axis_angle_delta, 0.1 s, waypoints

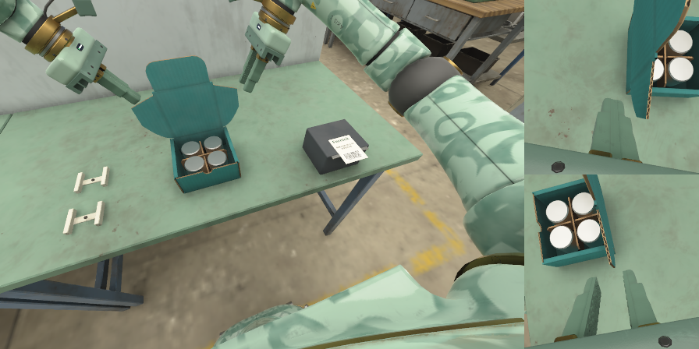R 614 -141 180, 1 49 -87, 100 -2 1, 25. L 655 111 173, -1 -50 -87, -98 16 -8, 0. Base. Head -20 54. Camera 189 -25 421, 55 -20 -81, -34 -94 0

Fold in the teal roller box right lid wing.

right position: 0.0 1.4 -1.9; rotation: -0.63 0.26 -0.73 1.1
left position: 0.0 0.0 0.0; rotation: 0.19 -0.63 0.75 0.7
base: 0.0 0.0 0.0
head: 0.8 0.0
